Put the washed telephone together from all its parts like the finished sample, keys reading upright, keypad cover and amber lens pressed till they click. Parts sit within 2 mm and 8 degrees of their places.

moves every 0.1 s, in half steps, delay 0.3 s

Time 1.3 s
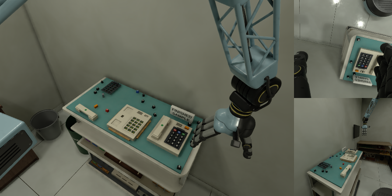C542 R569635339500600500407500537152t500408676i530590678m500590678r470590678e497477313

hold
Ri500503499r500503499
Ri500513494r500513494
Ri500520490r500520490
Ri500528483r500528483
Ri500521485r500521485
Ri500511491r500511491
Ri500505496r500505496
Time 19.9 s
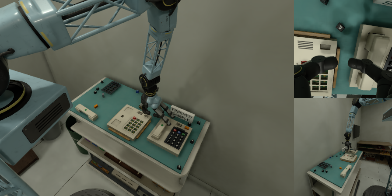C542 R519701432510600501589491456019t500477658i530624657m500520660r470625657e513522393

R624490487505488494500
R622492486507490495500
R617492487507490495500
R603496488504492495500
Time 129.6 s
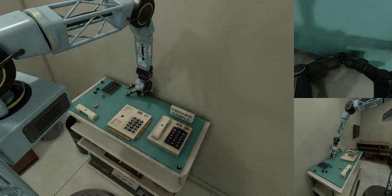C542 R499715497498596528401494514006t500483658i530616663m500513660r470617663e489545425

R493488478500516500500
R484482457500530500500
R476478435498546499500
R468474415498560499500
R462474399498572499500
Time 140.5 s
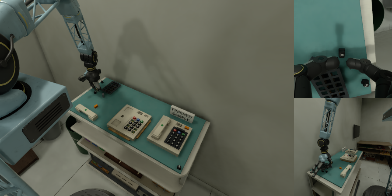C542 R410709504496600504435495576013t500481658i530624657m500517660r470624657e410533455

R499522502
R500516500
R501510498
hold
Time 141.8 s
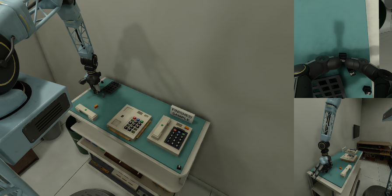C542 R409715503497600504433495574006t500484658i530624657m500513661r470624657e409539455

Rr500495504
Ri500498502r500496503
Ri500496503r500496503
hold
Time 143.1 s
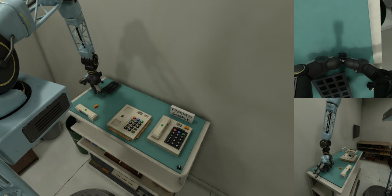C542 R414711498497600505439494579006t500484658i530616664m500513660r470616664e415531454

R584484398500540500500
R583490397498540499500t500501500
R583494397497540500500
R584496398499542502500
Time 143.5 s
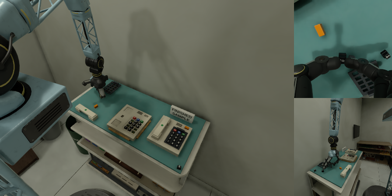C542 R429705479498600506462494592006t500484658i530615665m500513660r470615664e431521450

R585496397499542502500
R584494396498540499500m500498499
R583494397498540499500e620496440
R583494397499540502500e624498429
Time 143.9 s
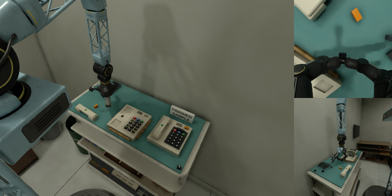C542 R447704457500600506491494599006t500484658i530615665m500513660r470615665e454519443

R587496395499540502500e619500423
R583498397499540502500t500502499e614502416
R577502400498540499500e607508412
R571508411498536499500e591516418
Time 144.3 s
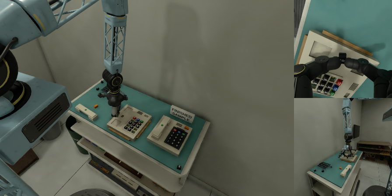C542 R464703435501600505520495598006t500484658i530615665m500513660r470615665e479518429

R561516426500530500500e575522427
R544518448500520500500e554522446
R526518470498512499500e532522469
R512514486500506500500e515512489
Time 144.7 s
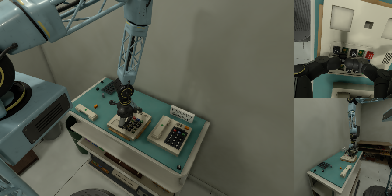C542 R480704415503600504546495588006t500484658i530615665m500513660r470615665e499520411

R504508495e504508498
R501502498e500502500
Re499500502
hold
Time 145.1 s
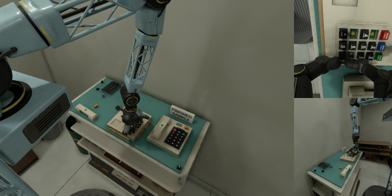C542 R485707409503600504553495584006t500484658i530615665m500513660r470615665e504523407

hold
hold
R500502500497500500500
R502504501
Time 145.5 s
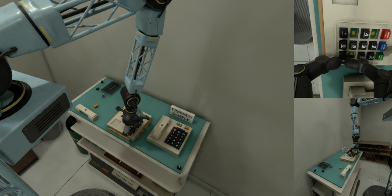C542 R485707409503600504553495584006t500484658i530615665m500513660r470615665e504523407

R500506503496500502500
R499506502
R499504502497498500500
R500506500
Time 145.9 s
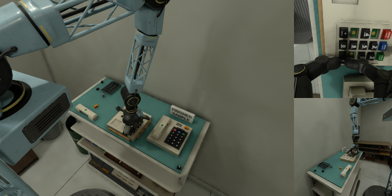C542 R485708409503600503553496584006t500484658i530615665m500513660r470615665e502524409

R500506500
R501506498
hold
R500502500
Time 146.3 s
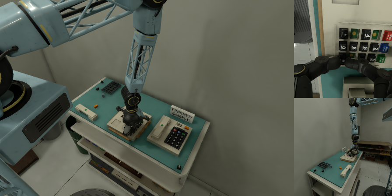C542 R485709410502600501553498585006t500484658i530615665m500513660r470615665e501525411

hold
hold
Rt500501499m500499500
hold
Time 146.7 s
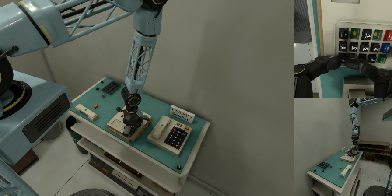C542 R485710410502600501553498585006t500484658i530615665m500513660r470615665e501525411

Rt500499500m500501500
hold
Rt500498500
Rt500495500i500505496m500505500r500504497
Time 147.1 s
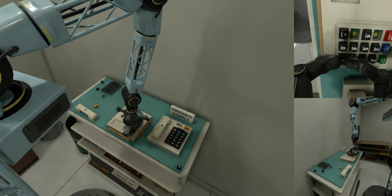C542 R486710410502600501553498585006t500484658i530615665m500513660r470615665e501525411

Ri500507495m500506500r500507495
Ri500507494r500507494
Ri500505496r500505495
Ri500503497r500503497
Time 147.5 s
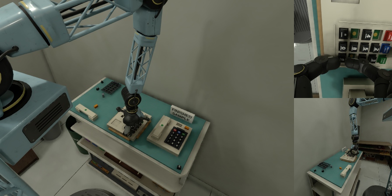C542 R486710410502600501553498585011t500481658i530617663m500516660r470617663e501525411

Ri500502498
R500498500r500502499
R501494498500502500500
R508486491500508500500i500503497
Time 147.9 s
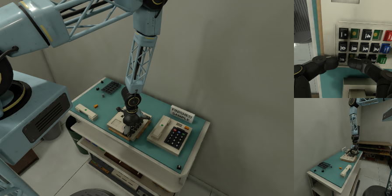C542 R486710410502600501553498585017t500479658i530623658m500519660r470623658e501525411

R518478482500514500500
R541472464500524500500
R561470450501536498500i500503497
R578476433503548500500
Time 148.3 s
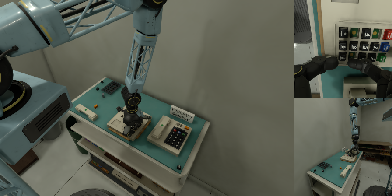C542 R486708408503600501556498583017t500478658i530620661m500519660r470625657e502523408

R590486422502556501500i500503497e567484384
R600498414502562501500i500503497
R600506414501564498500i500503497
R600512414501564498500i500503497
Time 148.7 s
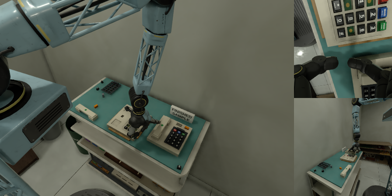C542 R500702397503600501577497564018t500478658i530619662m500519660r470625657e514517390

R600514414501562498500
R600516414500562497500i500505496
R596516416500560497500
R585516425501554498500i500505496
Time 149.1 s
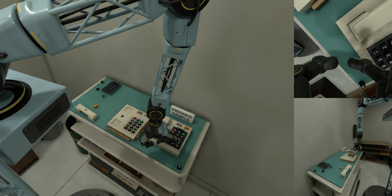C542 R521704379504600500597496522018t500478658i530616664m500519660r470625657e523519368

R573514436501546498500i500505496
R552512455500532497500i500504496
R533510473500520497500
R515506489498510499500i500504496
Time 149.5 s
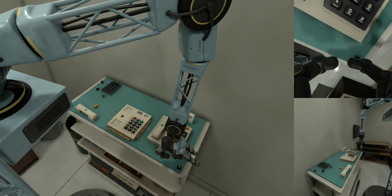C542 R540708362504600499598496480018t500478658i530621661m500519660r470625657e527523357

Ri500503497
R500500500
hold
Ri500503497
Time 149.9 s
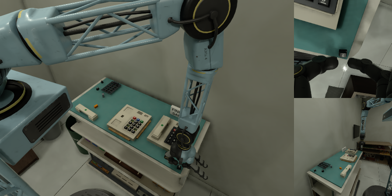C542 R546709357505600498594495467018t500478658i530621661m500519660r470625657e528525357

hold
R499502502i500503497
R500510503501502498500i500503497
R502518504i500506494
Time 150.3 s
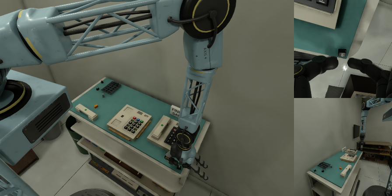C542 R546709356505600498594494467018t500478658i530619662m500519660r470625657e528525357

R502522501
R500522503
R502516501
R500510500
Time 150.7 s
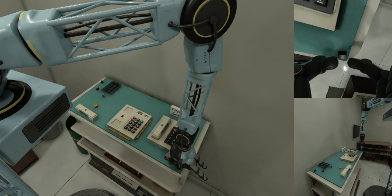C542 R546713357506600498594494467018t500478658i530618663m500519660r470625657e529528356

hold
hold
hold
Rt500503500m500496500
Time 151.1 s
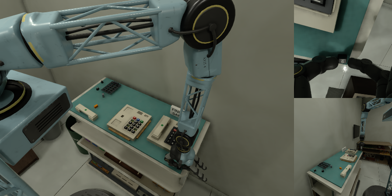C542 R547715357506600498594494467018t500478658i530619662m500519660r470625657e529530356

Rt500505500m500495500
Rm500495500
Rt500504500m500495500
Rt500499500m500499499
Rt500499499i500504496m500498498r500498502
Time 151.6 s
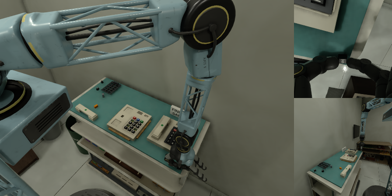C542 R547715357506600498594494467011t500481658i530619662m500516660r470625657e529530355

Ri500503498r500496503
Rt500502499i500502498m500498499r500496503
Ri500502499m500498500r500497502
Rr500495504
Rt500501500i500498502
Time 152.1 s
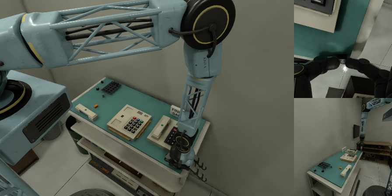C542 R547715357506600498594494467010t500481657i530619662m500514659r470622660e529530355

Ri500499501
R500498500
R495494506500492500500
R487488512500482500500
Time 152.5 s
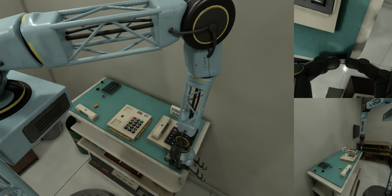C542 R547715357506600498594494467010t500482658i530619662m500515660r470617663e529530355

R474480525500464500500
R459474539500444500500
R445470553498424499500
R437468562500410500500
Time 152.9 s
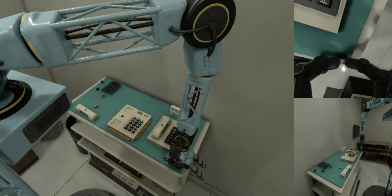C542 R545713359506600499597494475009t500481658i530620662m500514660r470616664e529528356

R430468566499404502500
R430470567499402502500
R429474568499400502500
R429480568499400502500
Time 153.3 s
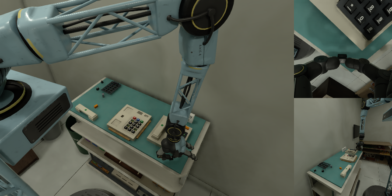C542 R533707370506600502595494532009t500481658i530620662m500514660r470616664e525521363

R430488566499402502500e467488572
R430496566500402500500e466496574
R432502568502402501500e459502586
R430506569502400501500e451506595
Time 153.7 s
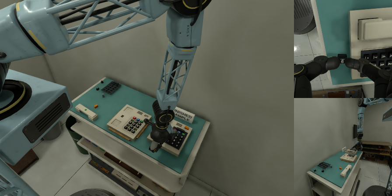C542 R518702385503600504548495587009t500481658i530620662m500514660r470616664e519516379

R430512569499402502500e446512594
R430514567500404500500e441514591
R435514560500410500500e440514586
R443514554500422500500e445514574
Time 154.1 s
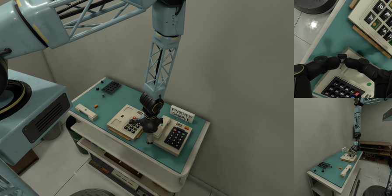C542 R504702399498600505478494597009t500481658i530620662m500514660r470616664e509517398

R458514543500440500500
R471514528500460500500
R483508514500476500500
hold
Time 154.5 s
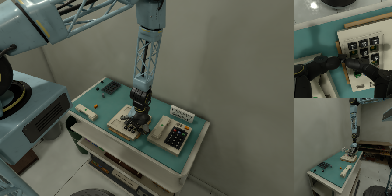C542 R491706412496600503425495566009t500481658i530620662m500514660r470616664e497521413

R499500502500498500500
hold
hold
R500500500
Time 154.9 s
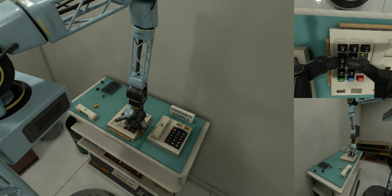C542 R488707414495600502416495553009t500481658i530620662m500514660r470616664e494522417

hold
R500502500
R500504500
R500504500501498498500
R499504502
R499504502
R502504501
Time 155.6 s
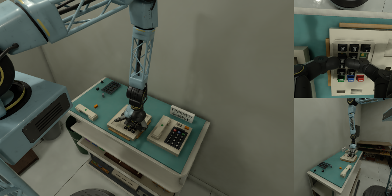C542 R488708415495600502416495554009t500481658i530620662m500514660r470616664e494522417

R501506498
R500506500
R500506500
Rt500502499
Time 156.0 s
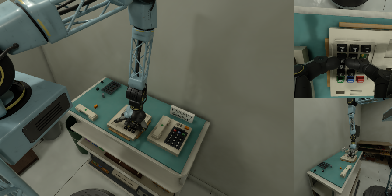C542 R488709415496600503415495553009t500481658i530620662m500514660r470616664e494523418

hold
hold
Rt500501500m500499500
Rt500499500m500499500
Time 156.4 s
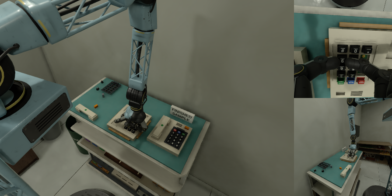C542 R488710415496600503415495553009t500481658i530620662m500514660r470616664e494524418

Rm500501500
hold
Rt500498500i500501499m500504500r500502499
Rt500497500i500503497m500505500r500505496
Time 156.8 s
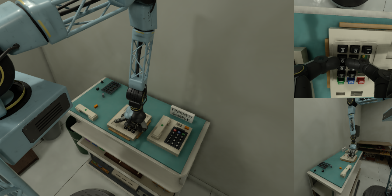C542 R488710415496600503415495553010t500481658i530620662m500514661r470616664e494524418

Rt500498500i500504497r500506495
Ri500505496r500504496
Ri500505496
Rr500505496
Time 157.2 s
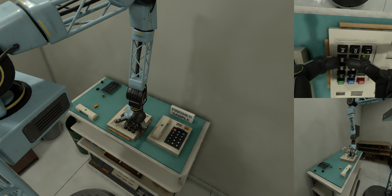C542 R488710415496600503415495553016t500479658i530619662m500518661r470619662e494524418

R500498500r500503497
R500496500i500501499r500503497
R497492503r500505496
R494484508500504500500r500508493
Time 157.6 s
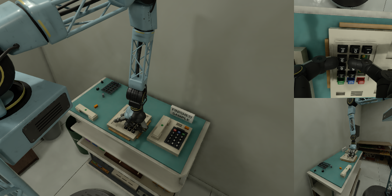C542 R488710415496600503415495553018t500478658i530624658m500520661r470620661e494524418

R483478523500508500500
R471474541500516500500r500504496
R454478560500524500500r500500499
R439486577500530500500
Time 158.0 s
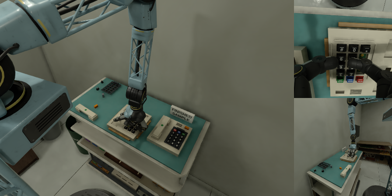C542 R487707416496600503416495555018t500478658i530624657m500520661r470623659e492521419

R429494589499534502500
R425500597499538502500r500501500
R426502599500538500500
R424504598500538500500
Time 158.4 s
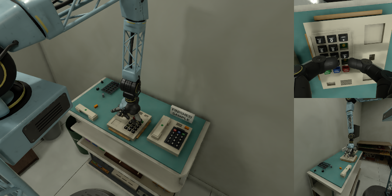C542 R477703429497600504428495569018t500478658i530624657m500520661r470624657e480518428

R424504598500538500500
R424504598502538501500
R424504598503538500500
R424504598501538498500
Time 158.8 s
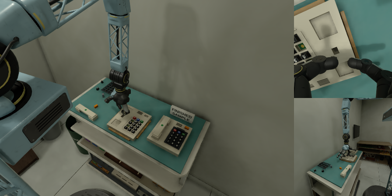C542 R461704450497600504450495587018t500478658i530624657m500520661r470625657e461519440

R424504598500538500500
R424506598500540500500
R425506597500540500500
R424504598501538498500e374528524
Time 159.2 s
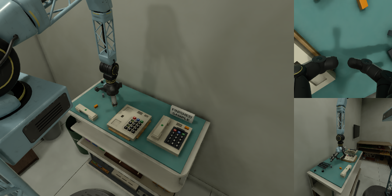C542 R445705471499600505477495597018t500478658i530625657m500520661r470625657e440522448

R424504598503538500500e374536518
R425508597503538500500e377540511
R432508589501534498500
R441510578501530498500
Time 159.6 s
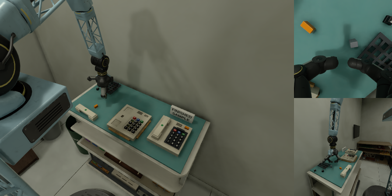C542 R429706492500600505506495600018t500478658i530625657m500520661r470625657e414528454

R454510560503522500500
R471508541502516501500
R486506520
R495502509501504498500
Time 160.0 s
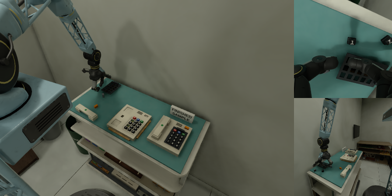C542 R416708510502600505530495595018t500478658i530625657m500520661r470625657e394538454

hold
hold
hold
hold
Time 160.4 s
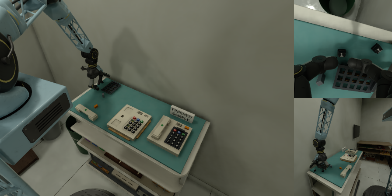C542 R413709514502600505535494593018t500478658i530625657m500520661r470625657e390540454

hold
R498510499502498501500
R497520497502496501500
R500526497
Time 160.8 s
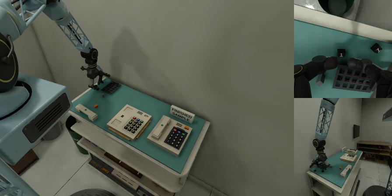C542 R413709514503600505535494593018t500478658i530625657m500520661r470625657e391540454

R500522500
R500516500
R500508500
R500504500
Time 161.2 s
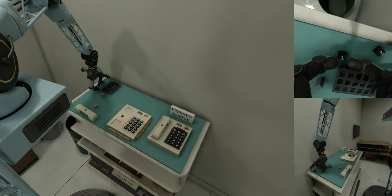C542 R412713513502600506534494594018t500478658i530625657m500520661r470625657e392544454

hold
hold
hold
Rt500504500m500496500
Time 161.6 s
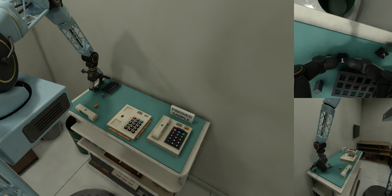C542 R412715514502600506534494594018t500478658i530625657m500520661r470625657e392545454

Rt500505500m500494500
hold
Rt500504500m500494500
Rt500500499i500499501m500498498
Ri500497503m500498498r500497502
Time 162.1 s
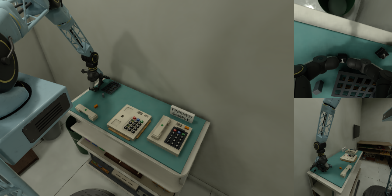C542 R412715514502600506534494594011t500482658i530625657m500516661r470625657e392545454

Ri500496504r500496503
Rr500497503
Rr500495504
hold
